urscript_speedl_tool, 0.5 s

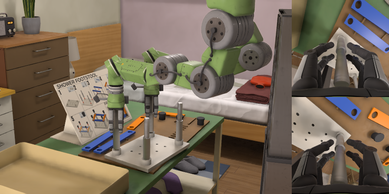R 29 602 1768, 0 100 -1, -6 1 100, 31, tips 18 -24 146, 18 24 147, -18 23 147, -18 -24 147. L -113 599 1568, 0 100 0, -1 0 100, 32, tips 18 24 146, 18 -24 147, -18 -24 147, -18 24 147. Base. Camera 741, 0 29 96, 100 -1 0

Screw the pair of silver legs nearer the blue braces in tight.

speedl(in_tool([0.001, -0.001, -0.002, -0.01, 0.00, 0.00]), a=5) # right
rq_move(215) # right
set_thumb([0.000, 0.013, 0.000]) # right
set_index([0.000, -0.014, 0.001]) # right
set_middle([0.000, -0.014, 0.000]) # right
set_ring([0.000, 0.012, 0.000]) # right
speedl(in_tool([0.008, 0.003, 0.000, -0.01, 0.02, 0.00]), a=5) # left
rq_move(214) # left
set_thumb([0.000, -0.014, 0.000]) # left
set_index([0.000, 0.013, 0.000]) # left
set_middle([0.000, 0.013, 0.000]) # left
set_ring([0.000, -0.013, 0.000]) # left
set_base([0.000, 0.000, 0.000])
